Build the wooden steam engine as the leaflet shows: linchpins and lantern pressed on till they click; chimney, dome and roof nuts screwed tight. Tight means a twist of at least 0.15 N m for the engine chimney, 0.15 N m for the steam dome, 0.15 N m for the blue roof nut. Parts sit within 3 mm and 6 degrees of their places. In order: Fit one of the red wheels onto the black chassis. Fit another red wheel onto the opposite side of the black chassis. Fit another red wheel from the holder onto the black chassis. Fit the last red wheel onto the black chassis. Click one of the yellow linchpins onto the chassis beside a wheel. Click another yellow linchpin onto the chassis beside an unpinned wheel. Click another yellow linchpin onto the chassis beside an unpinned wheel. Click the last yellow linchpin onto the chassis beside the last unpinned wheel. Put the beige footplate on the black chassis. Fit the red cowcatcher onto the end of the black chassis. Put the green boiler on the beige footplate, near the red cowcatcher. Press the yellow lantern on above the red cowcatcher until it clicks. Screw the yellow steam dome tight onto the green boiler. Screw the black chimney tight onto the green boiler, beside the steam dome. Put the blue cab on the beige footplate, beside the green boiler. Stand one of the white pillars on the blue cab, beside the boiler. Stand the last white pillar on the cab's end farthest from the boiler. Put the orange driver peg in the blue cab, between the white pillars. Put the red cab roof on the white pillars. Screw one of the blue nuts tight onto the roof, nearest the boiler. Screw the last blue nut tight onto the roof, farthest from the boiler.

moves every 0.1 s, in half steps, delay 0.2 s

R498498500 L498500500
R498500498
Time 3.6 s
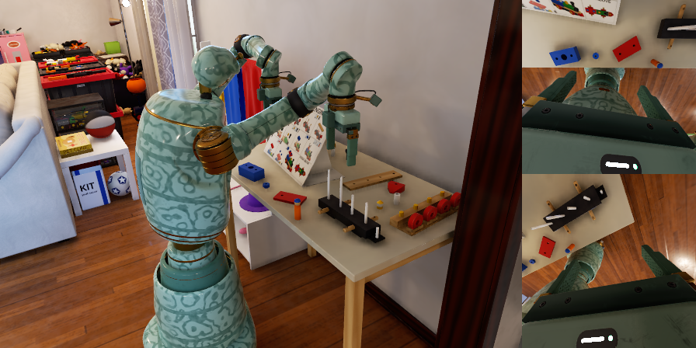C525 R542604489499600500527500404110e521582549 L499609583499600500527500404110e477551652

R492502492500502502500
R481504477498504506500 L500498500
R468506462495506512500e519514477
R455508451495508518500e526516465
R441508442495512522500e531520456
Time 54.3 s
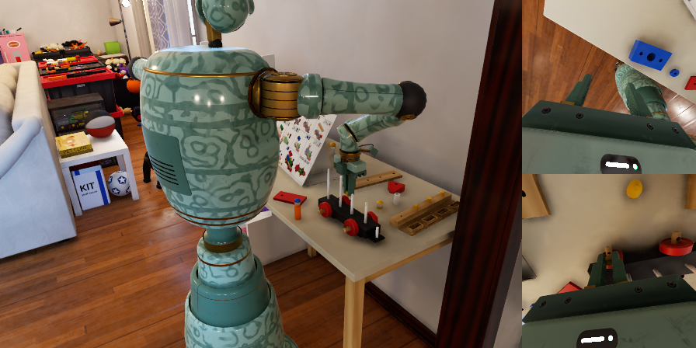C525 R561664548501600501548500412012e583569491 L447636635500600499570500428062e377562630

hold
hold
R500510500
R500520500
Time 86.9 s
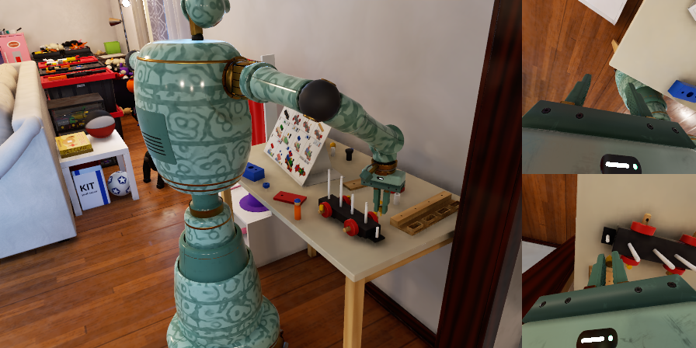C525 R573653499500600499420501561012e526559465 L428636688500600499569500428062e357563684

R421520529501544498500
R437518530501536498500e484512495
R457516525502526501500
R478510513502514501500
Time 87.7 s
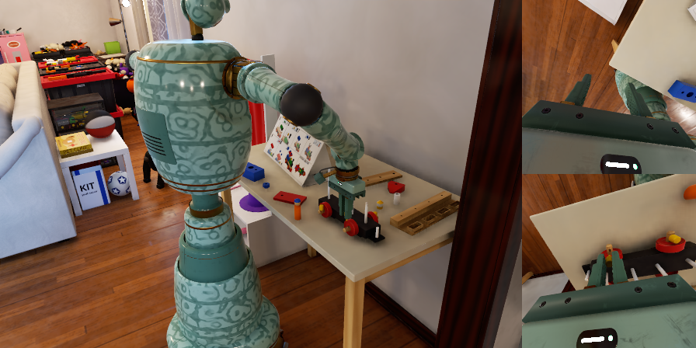C525 R551659505501600500451500587012e515559460 L428636688500600499569500428062e357563684

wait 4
R499500497
hold
hold
R500500500
hold
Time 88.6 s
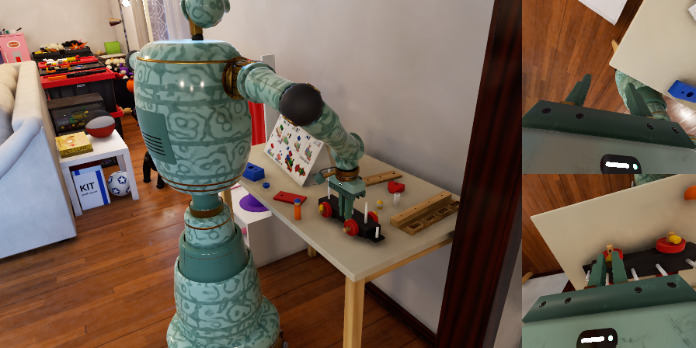C525 R551659504501600500451500587012e515559460 L428636688500600499569500428062e357563684

R500502500
R502512501
R503522502
R503524502
R502520501
R500516500e522496511
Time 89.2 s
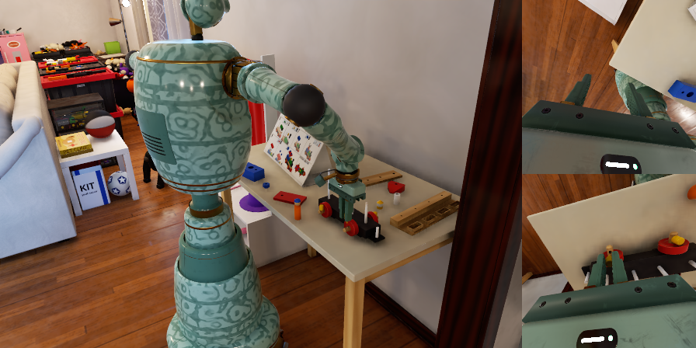C525 R551662505500600500451500587012e517560461 L428636688500600499569500428062e357563684

R500512500
R500506500
R500502500
hold
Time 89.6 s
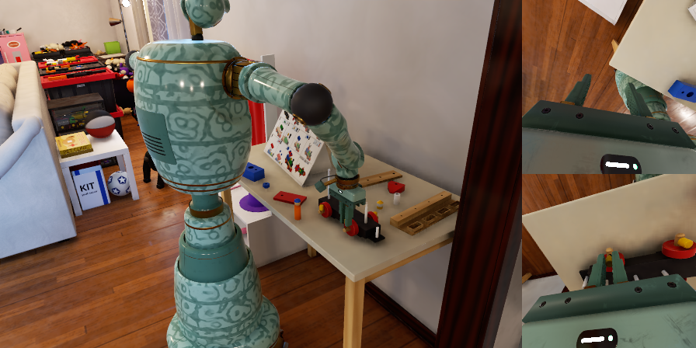C525 R551666505500600500451500587012e521560463 L428636688500600499569500428062e357563684

hold
R500510500
R500520500e520498510
R500520500e523496512
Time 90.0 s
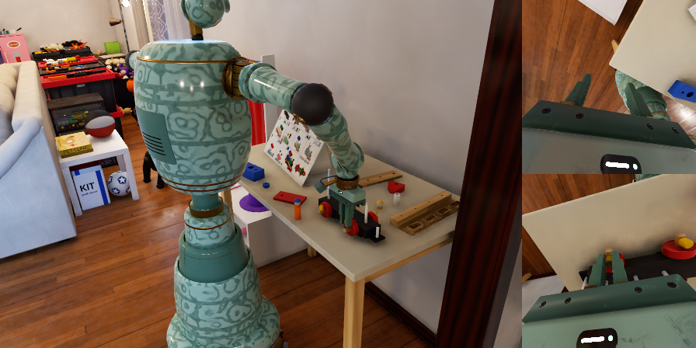C525 R551666505501600500451500587012e522560463 L428636688500600499569500428062e357563684

R500516500e519502511
R501514498e514502508
hold
R500500500
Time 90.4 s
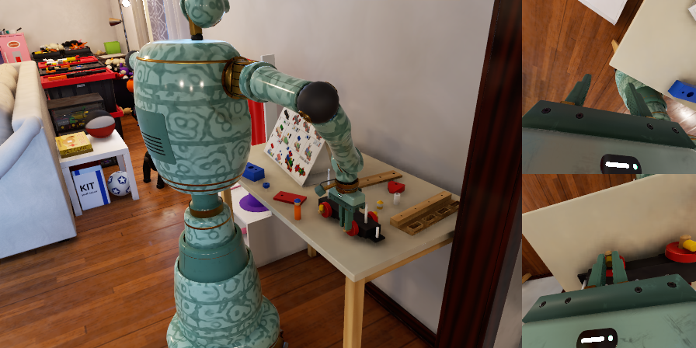C525 R551670505501600500451501587012e525560465 L427636688500600499569500428062e357563684

R500496500
R501494498
R500496500500502500500
hold
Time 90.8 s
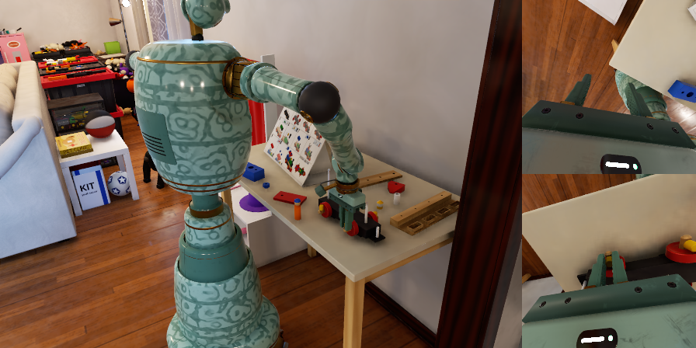C525 R551669505500600500451500587012e526560465 L428636688500600499569500428062e357563684

R500498500
hold
hold
R500498500500500500514e507494504
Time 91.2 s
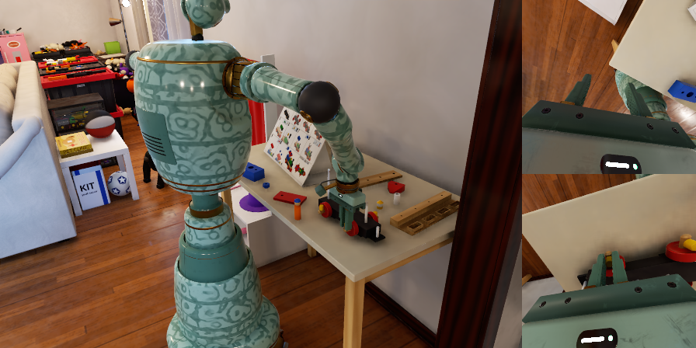C525 R551669505500600500452500588012e526560465 L428636688500600499569500428062e357563684

R500500500e510492506
hold
hold
hold
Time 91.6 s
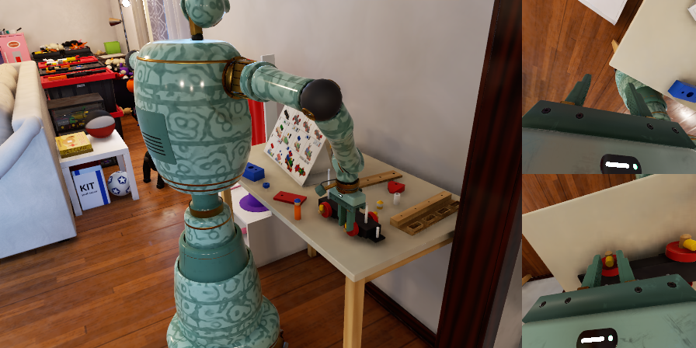C525 R551669505500600500452500588026e527559465 L428636688500600499569500428062e357563684

hold
R499470502
R501436505500500500540
R510416518500502500540
R528408536500506500533
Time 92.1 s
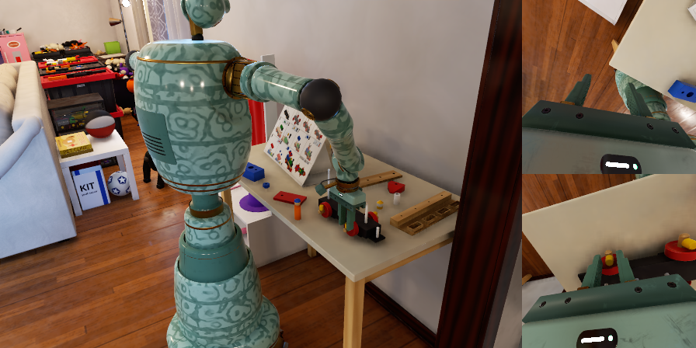C525 R552667505500600500452500588026e525557464 L428636688500600499569500428062e357563684

R547418554500510500500
R562438568500512500500e540516520
R569464587500514500500e567530536
R569488598502514501500
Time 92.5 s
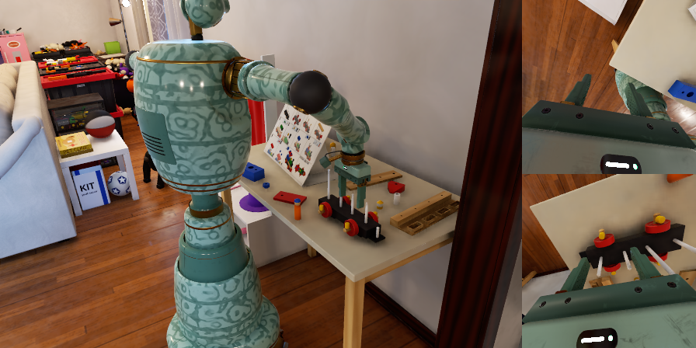C525 R557648512501600500456501590074e522553463 L427636688500600499569500428062e357563684

R562506606500510500500
R554518611501506498500
R547526611501504498500
R543532610
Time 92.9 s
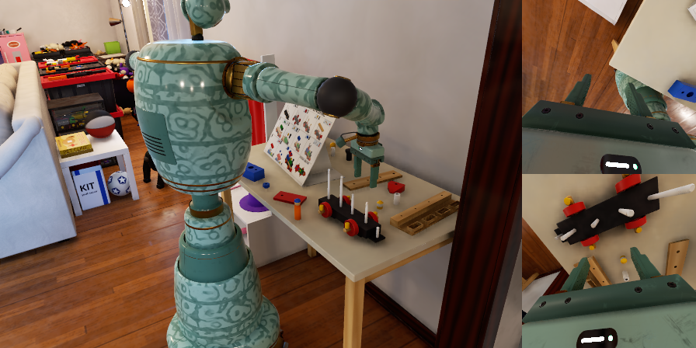C525 R572644533500600500465500594074e539560475 L428636688500600499569500428062e357563684

R541538614
R539542617499498497500e555530618
R535544615
R535546612501496498500
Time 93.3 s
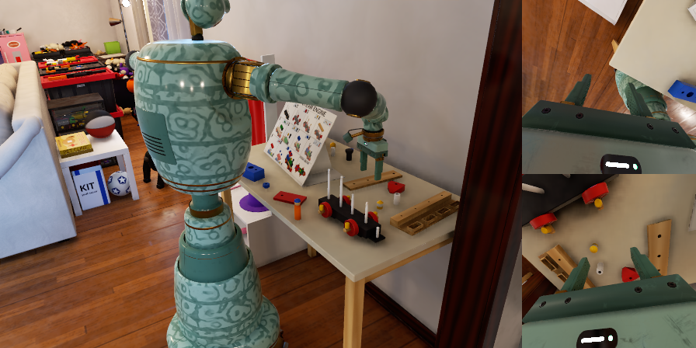C525 R582651558500600500467500594074e555568497 L428636688500600499569500428062e357563684

R530550608500496500500
R529550602500496500500
R524540580501496498500
R514526553501496498500
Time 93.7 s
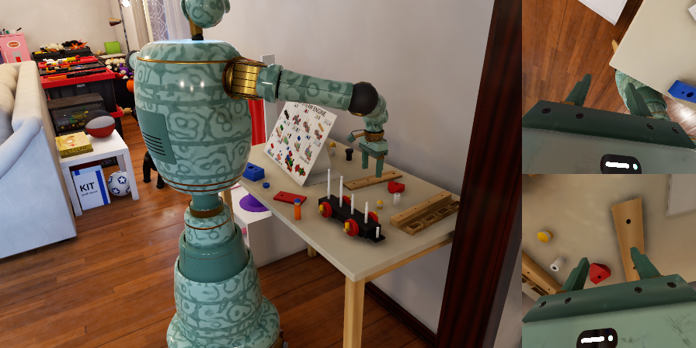C525 R589662584500600499465500594074e562576524 L428636688500600499569500428062e357563684

R508512526
hold
hold
R501500498
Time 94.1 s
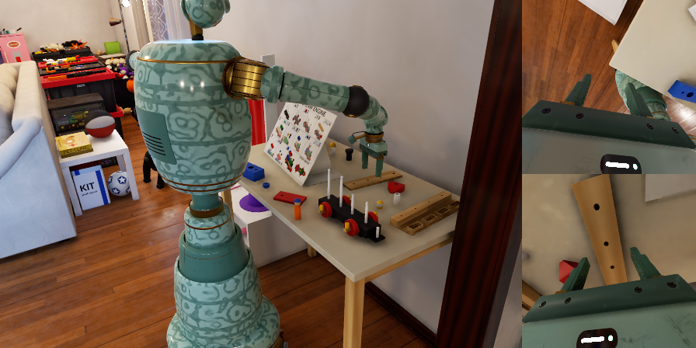C525 R592668597499600499463500593074e561581540 L428636688500600499569500428062e357563684

hold
hold
hold
R503516499
R504530498
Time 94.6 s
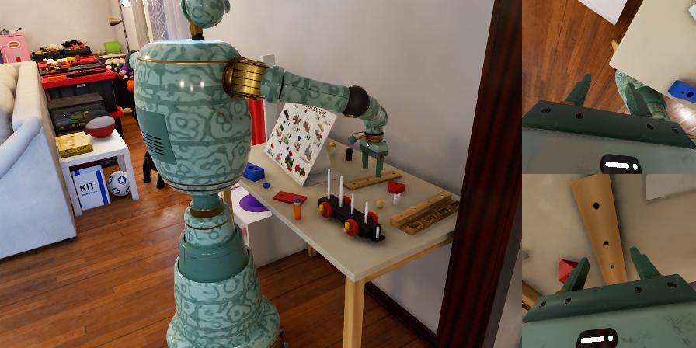C525 R592668597500600500463500593074e561581540 L428636688500600499569500428062e357563684

R501530498
R501526498
R500522500
R498520499
